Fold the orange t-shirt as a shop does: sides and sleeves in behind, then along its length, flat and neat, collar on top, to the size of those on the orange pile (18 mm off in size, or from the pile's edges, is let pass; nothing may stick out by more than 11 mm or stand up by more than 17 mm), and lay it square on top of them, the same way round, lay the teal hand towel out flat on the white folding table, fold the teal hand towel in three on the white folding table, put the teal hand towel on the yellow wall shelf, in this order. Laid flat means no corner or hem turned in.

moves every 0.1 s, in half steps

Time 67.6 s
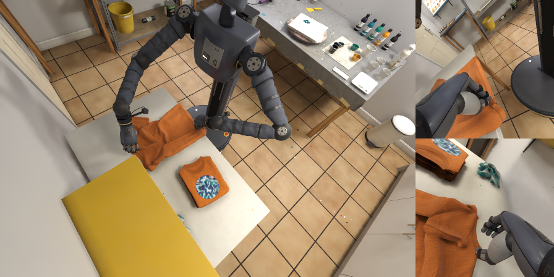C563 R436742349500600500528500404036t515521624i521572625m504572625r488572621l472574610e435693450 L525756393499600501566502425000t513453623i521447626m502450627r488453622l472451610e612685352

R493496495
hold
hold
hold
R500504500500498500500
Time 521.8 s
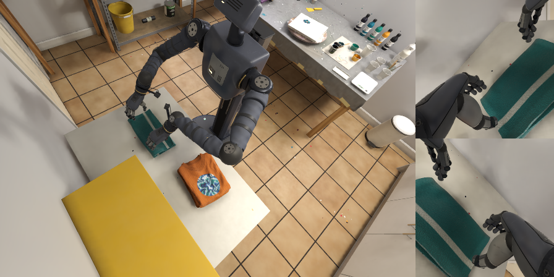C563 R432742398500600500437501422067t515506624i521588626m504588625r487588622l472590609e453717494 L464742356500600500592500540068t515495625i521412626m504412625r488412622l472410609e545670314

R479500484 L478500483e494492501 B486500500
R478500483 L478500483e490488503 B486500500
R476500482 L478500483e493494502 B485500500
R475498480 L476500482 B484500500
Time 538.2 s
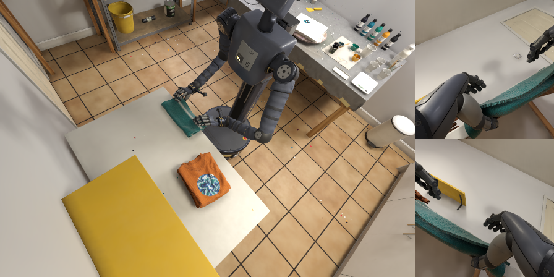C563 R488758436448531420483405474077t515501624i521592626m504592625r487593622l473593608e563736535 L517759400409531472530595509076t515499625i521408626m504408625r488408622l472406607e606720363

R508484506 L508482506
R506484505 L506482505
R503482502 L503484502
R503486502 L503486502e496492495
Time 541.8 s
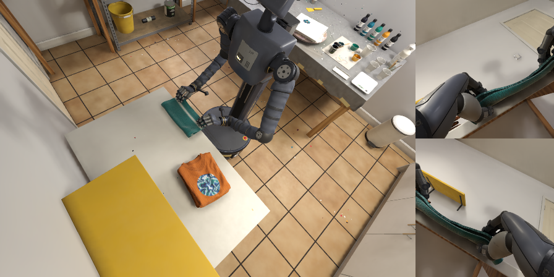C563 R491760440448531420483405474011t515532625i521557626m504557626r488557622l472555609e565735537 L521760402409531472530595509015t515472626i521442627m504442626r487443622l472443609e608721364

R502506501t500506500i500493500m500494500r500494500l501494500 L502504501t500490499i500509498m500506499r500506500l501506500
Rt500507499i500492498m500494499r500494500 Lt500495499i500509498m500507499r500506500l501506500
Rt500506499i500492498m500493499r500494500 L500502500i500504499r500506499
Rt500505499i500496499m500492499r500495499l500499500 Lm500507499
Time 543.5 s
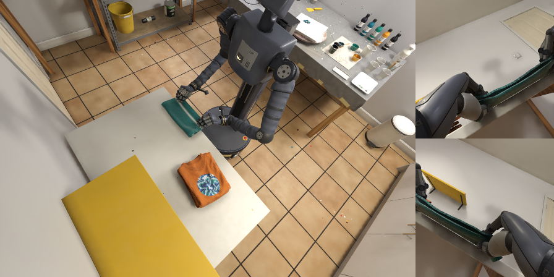C563 R490758439449533420482406472003t516534626i521552626m508553627r487548622l472549609e565734539 L521758402410532472531595510003t513467625i522450626m503448626r487452622l473451610e609720363

R489458491505500494500 L487460490506500492500e499474472
R485456491506500492500 L487456490506500492500
R483456489506500492500 L486454489506500492500
R484456488506500492500r500499500 L485456486506500492500
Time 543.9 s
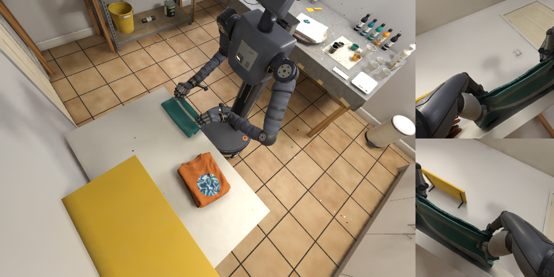C563 R487749437452540422476408468003t516534626i521552626m508553627r487548622l472549609e563734542 L517749399412540474537592515003t513467625i522450626m503448626r487452622l473451610e609714357

R484456488505500494500 L484458488505500494500
R484456488505500494500 L484458488505500494500
R483458489505500494500 L483456487505500494500e497472478
R481458488505500494500 L484458485505500494500e496470479
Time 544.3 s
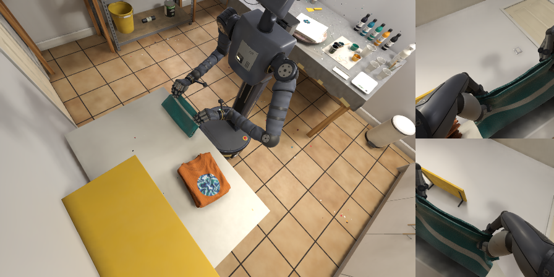C563 R484740434454545424471411464003t516534626i521552626m508553627r487547622l472549609e558734544 L514740396414545475542589518003t513467625i522450626m503448626r487452622l473451610e609709352

R481458485505500494500 L481458485505500494500e498472480
R481458485505500494500 L481458485505500494500e498474483
R481460485505500494500 L482460484505500494500e498474483
R481462485505502494500 L481460485505500494500
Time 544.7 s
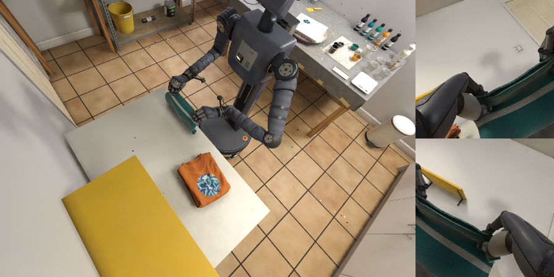C563 R480731431456551426467414461003t516534626i521551626m508553627r487547622l472549609e550734544 L510731393417550477546586522003t513467625i522450626m503448626r487453622l473451610e609703349

R481464488504502495500 L483464487505500494500
R486470489504500495500 L487472487504500495500
R491482493 L491482493502500497500
R494490498501500498500 L494488495
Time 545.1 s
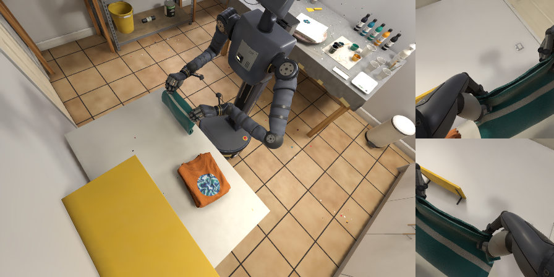C563 R476725429458554427464416459003t516534626i521551626m508553627r487547622l472549609e543734542 L507725391419554479550583524003t513467625i522450626m503448626r488453622l473451610e608699347

R498496499
R500498500
hold
hold
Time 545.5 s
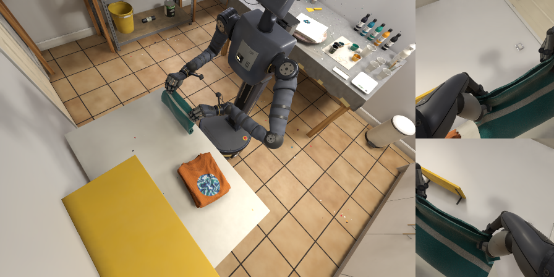C563 R476725429458554427463417459003t516534626i521551626m508553627r487547622l472549609e543734542 L506724390419554479549583524003t513467625i522450626m503448626r488453622l473451610e608699346

hold
hold
hold
hold
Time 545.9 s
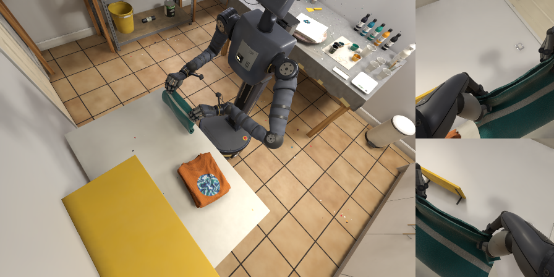C563 R476725429458554427463417459003t516534626i521551626m508553627r487547622l472549609e543734542 L506724391419554479549583524003t513467625i522450626m503448626r488453622l473451610e608699346

hold
hold
hold
hold
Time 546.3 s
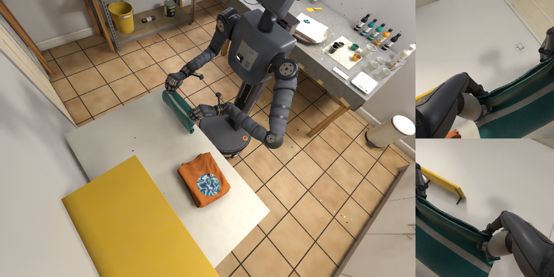C563 R476725429458554427463417459003t516534626i521551626m508553627r487547622l472549609e543734542 L506724391419554479549583524003t513467625i522450626m503448626r488453622l473451610e608699346

hold
hold
hold
hold
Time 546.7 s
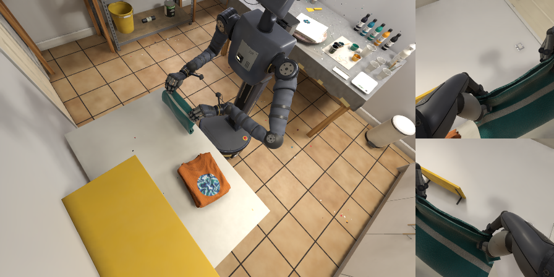C563 R476725429458554427463417459003t516534626i521551626m508553627r487547622l472549609e543734542 L506724391419554479549583524003t513467625i522450626m503448626r488453622l473451610e608699346

hold
hold
hold
hold
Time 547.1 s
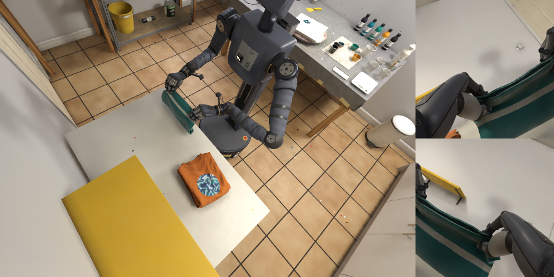C563 R476725429458554427463417459003t516534626i521551626m508553627r487547622l472549609e543734542 L506724391419554479549584524003t513467625i522450626m503448626r488453622l473451610e608699346

hold
R500494500 L500496500
R500486500e496484502 L500486500e498482499
R500476500e498472503 L501474498e498470499
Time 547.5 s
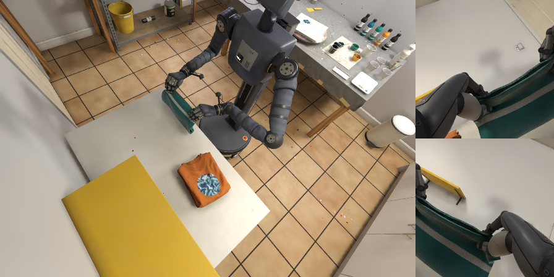C563 R476723428458554427463417459003t516534626i521551626m508553627r487547622l472549609e542733542 L506723390419554479549583524003t513467625i522450626m503448626r488453622l473451610e608697346

R499466502e500462500 L502466501e500462500
R500456503e500458500 L502458501e501458498
R500448500e496456502 L500448500e501454498
R500448500e494458501 L501446498e502454497
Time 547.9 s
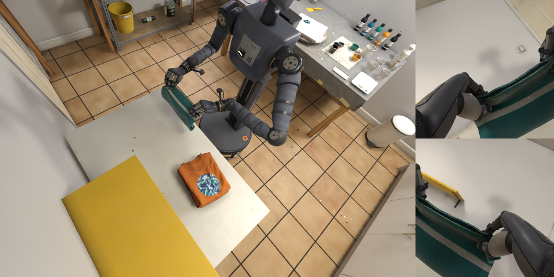C563 R476714429458554427463417459003t516534626i521551626m508553627r487547622l472549609e542724542 L506713391419554479549584524003t513467625i522450626m503448626r488453622l473451610e608688346

R500456500e499460502 L501456498e501458498
R500460500e500460500 L500462500e500460500
R500460500e500458500 L500460500e500460500
R500458503e499458502 L500458500e501458498
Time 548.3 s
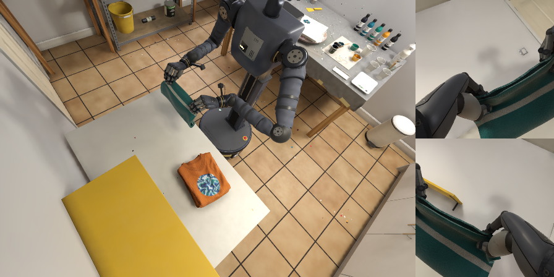C563 R476705428458554427463417459003t516534626i521551626m508553627r487547622l472549609e541715542 L506705391419554479549583524003t513467625i522450626m503448626r488453622l473451610e608679346

R500462503e500460503 L500460500e501460498
R500464500e502460501 L502464501e500460500
R500458500e500458500 L500458500e501458498
R500458500e500458500 L501458498e503458500
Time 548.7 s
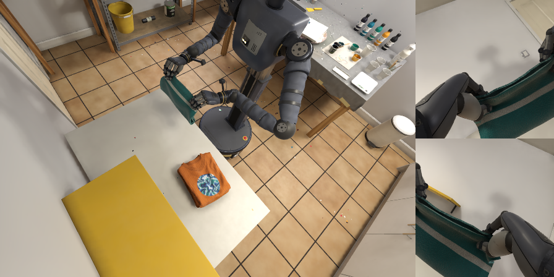C563 R476695429458554427463417459003t516534626i521551626m508553627r487547622l472549609e542707542 L506695391419554479549583524003t513467625i522450626m503448626r488453622l473451610e608670346

R500460500e500458500 L501460498e501458498
R500458500e500458500 L502458501e500458500
R500454500e499458502 L500456500e500456500
R499456502e499458502 L500458500e501458498
